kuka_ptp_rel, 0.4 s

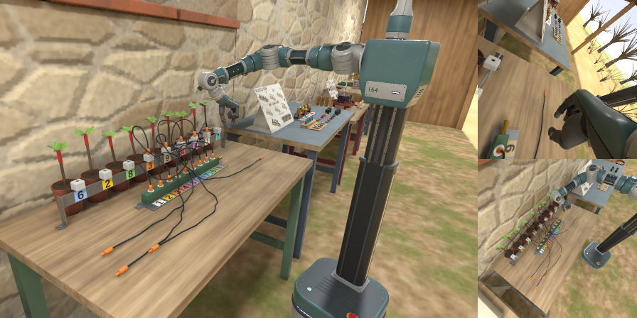R joints 53 87 -72 73 -82 109 -8, 281 -574 213, 2 16 -99, -99 17 0, 10, tips 15 29 124, 15 64 125, 6 44 74, -10 41 66, -22 39 60. Torso joints 830. Base. Camera 1205 356 558, -68 -63 -37, -69 72 6

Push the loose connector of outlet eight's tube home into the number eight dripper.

PTP_REL {A1 -5.91, A2 4.70, A3 -3.00, A4 4.01, A5 26.94, A6 -14.50, A7 12.83}
GRIP(10.7)
